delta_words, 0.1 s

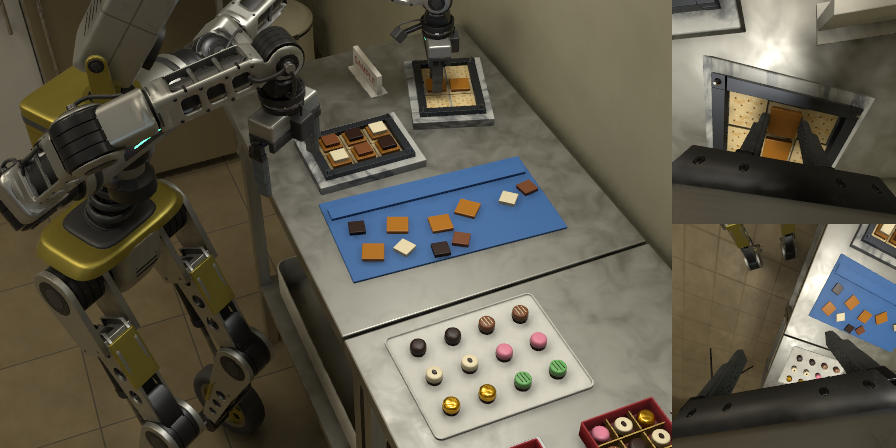R -116 1014 1197, 0 100 0, 59 0 81, 110. L 159 1285 1786, 0 100 -1, -4 1 100, 41. Base. Camera 1329, -3 69 72, 100 4 0

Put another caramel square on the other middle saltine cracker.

R right 0 L down 3 tipaway 0 close 4 B500500500
